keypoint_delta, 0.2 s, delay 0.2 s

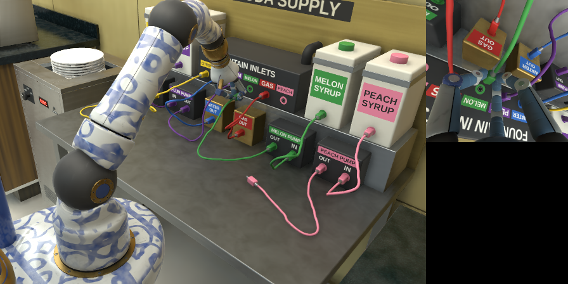R 86 478 1173, 32 85 41, -74 -4 67, 9, tips 0 -26 146, 5 2 147, -5 2 147. Base. Camera 648, 2 49 87, 100 -4 0

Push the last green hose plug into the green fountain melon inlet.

R520487521501508482481507500t500519492i474487480m527486478
